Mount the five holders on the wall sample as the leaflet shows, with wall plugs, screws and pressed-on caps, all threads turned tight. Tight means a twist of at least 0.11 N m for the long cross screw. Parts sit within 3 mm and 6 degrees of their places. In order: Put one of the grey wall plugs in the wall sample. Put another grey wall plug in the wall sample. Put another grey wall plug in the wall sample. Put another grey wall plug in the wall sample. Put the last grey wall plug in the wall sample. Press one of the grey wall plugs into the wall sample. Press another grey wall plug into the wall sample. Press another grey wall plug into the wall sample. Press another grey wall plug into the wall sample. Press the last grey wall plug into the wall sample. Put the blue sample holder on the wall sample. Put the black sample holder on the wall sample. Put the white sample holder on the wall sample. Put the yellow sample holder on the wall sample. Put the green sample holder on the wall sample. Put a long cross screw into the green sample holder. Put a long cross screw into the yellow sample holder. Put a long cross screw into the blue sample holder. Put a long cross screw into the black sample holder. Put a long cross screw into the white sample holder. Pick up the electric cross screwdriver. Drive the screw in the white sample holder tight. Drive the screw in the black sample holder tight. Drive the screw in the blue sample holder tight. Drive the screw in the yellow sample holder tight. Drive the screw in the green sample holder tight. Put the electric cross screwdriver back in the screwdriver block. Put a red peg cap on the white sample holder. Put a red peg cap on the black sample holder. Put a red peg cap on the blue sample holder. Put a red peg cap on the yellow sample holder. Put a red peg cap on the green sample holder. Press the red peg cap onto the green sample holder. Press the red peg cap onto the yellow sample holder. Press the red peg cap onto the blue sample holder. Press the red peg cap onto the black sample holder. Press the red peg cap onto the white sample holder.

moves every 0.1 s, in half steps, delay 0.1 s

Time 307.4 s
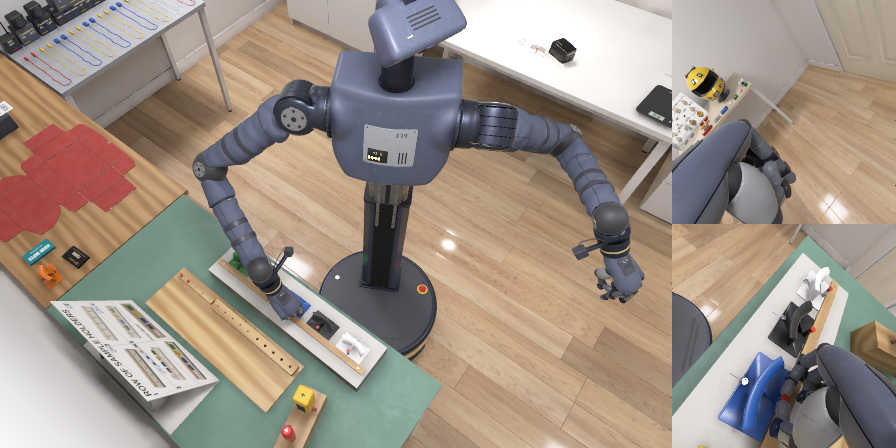C557 R452842395484597516575522438000t518535606i519556608m507543568r490541561l479540555e406749459 L656773368500600500448500585000t521456580i518453624m506456574r490460566l478462560e646743468

R498502502
hold
hold
hold
R500502502496500494500
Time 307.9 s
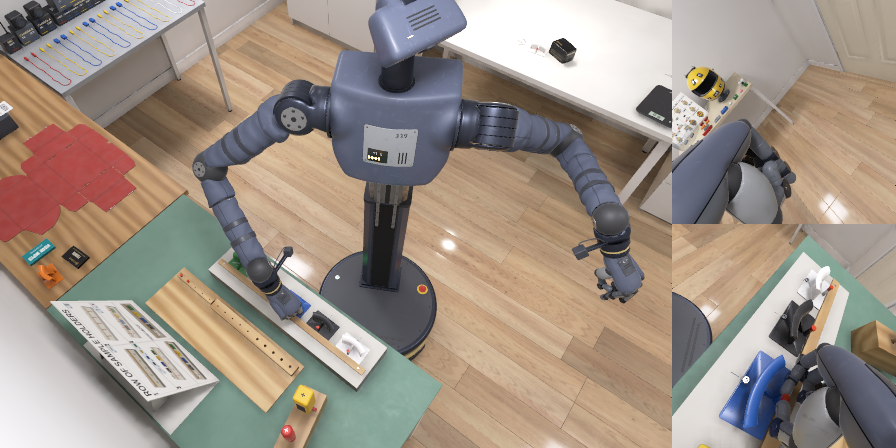C557 R452842395484597516575522438000t518535606i519556608m507543568r490541561l479540555e406749459 L656773368500600500448500585000t521456580i518453624m506456574r490460566l478462560e646743468

R498502502490500488500
R498502500486500484500
R498502500486500484500
R498502502486500484500
R498502502486500484500
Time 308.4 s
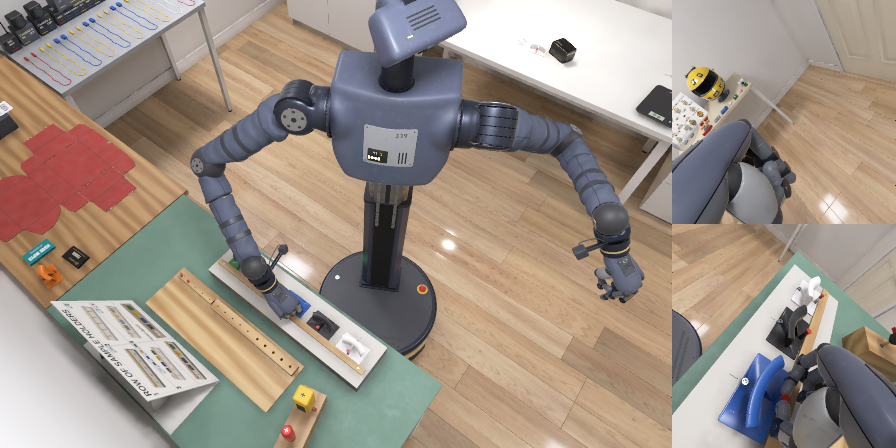C557 R452843395497600506577507437000t518535606i519556608m507543568r490541561l479540555e404746462 L656773368500600500448500585000t521456580i518453624m506456574r490460566l478462560e646743468

R498500500490500490500
hold
R500500500
hold
Rt500501500
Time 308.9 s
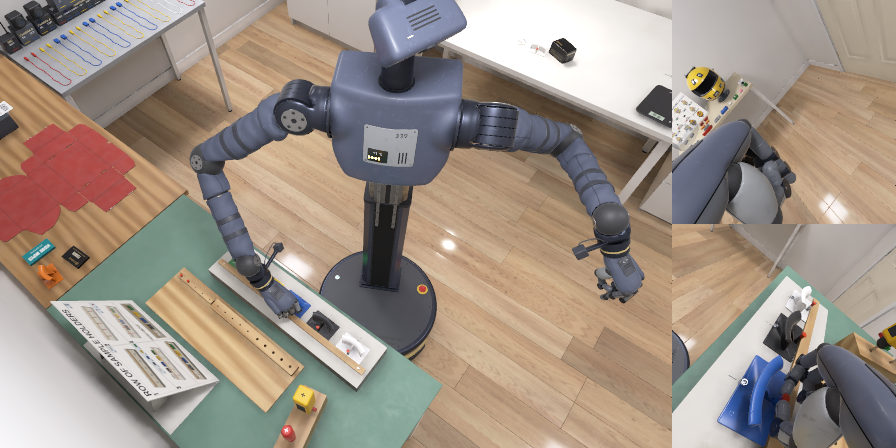C557 R452843395503600501577498437000t518536606i519556608m507543568r490541561l479540555e404746463 L656773368500600500448500585000t521456580i518453624m506456574r490460566l478462560e646743468

Ri500499500
Rt500499500i500501500
Rt500498500i500502500
Rt500496500i500504499
Rt500496500i500504500
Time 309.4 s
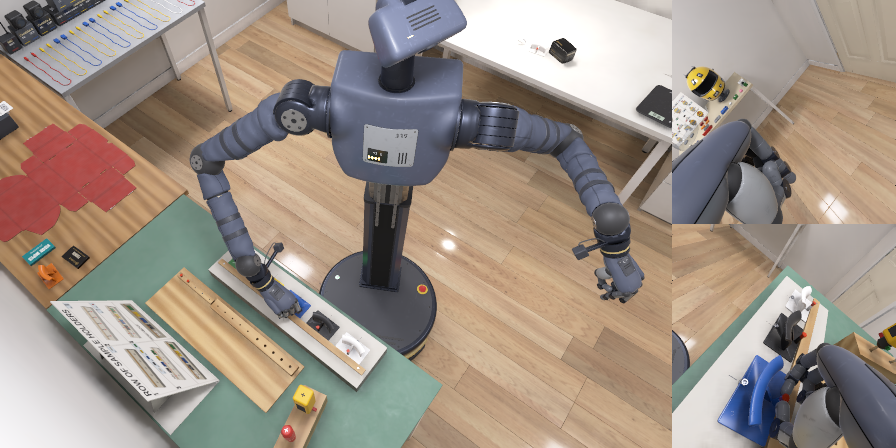C557 R452843395503600501577498437002t518534606i519558608m507543568r490541561l479540555e404746463 L656773368500600500448500585000t521456580i518453624m506456574r490460566l478462560e646743468

Rt500498500i499505500m500500501r500500501
Rm500500503r500500502l500500502
R500498500m500500504r500499503
R500488500m500500504r500499503
R500476500m500500503l500500502
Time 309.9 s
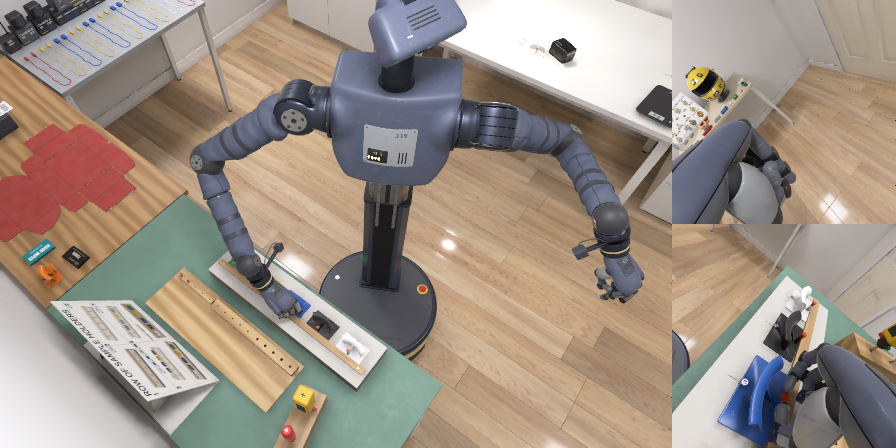C557 R452843395503600501577498437006t518532606i518563608m507543571r491541564l479540557e403745463 L656773368500600500448500585000t521456580i518453624m506456574r490460566l478462560e646743468

R500462500r500500502
R500454500
R500468500l500499501
hold
hold
